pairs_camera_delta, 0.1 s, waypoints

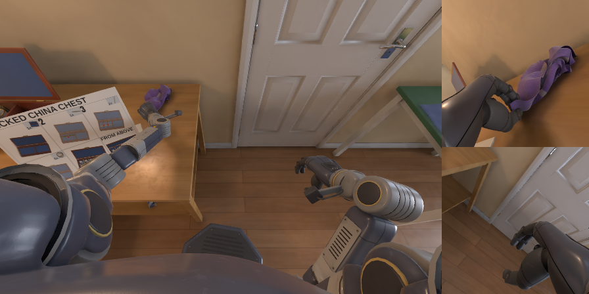R 258 101 532, 0 52 86, -10 -85 52, 46, tips 14 16 124, 24 77 125, 7 77 125, -10 40 66, -21 39 60. L -363 -176 894, -36 4 93, 51 85 16, 0, tips 16 -43 122, 23 -57 125, 6 -56 124, -10 -41 63, -21 -39 57. Base. Head 9 59. Camera 1476, 0 -52 -86

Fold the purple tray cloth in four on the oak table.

R: position x=+0 y=+0 z=+0 rotation rx=-0.1 ry=-0.3 rz=+0.0 grip=-1 thumb thumb_x=+0 thumb_y=+1 thumb_z=+0 index index_x=+0 index_y=-2 index_z=+0 middle middle_x=+0 middle_y=+0 middle_z=+0 ring ring_x=+0 ring_y=+0 ring_z=+0 little little_x=+0 little_y=+0 little_z=+0 | L: position x=+1 y=+1 z=+0 rotation rx=+0.2 ry=+0.4 rz=+0.3 thumb thumb_x=+1 thumb_y=-10 thumb_z=-4 index index_x=-1 index_y=+6 index_z=-2 middle middle_x=+0 middle_y=+6 middle_z=-2 ring ring_x=+0 ring_y=+0 ring_z=-3 little little_x=+1 little_y=-1 little_z=-2 | base forward=+0 left=+0 turn_left=+0.0 | head pan=-0.3 tilt=-0.2
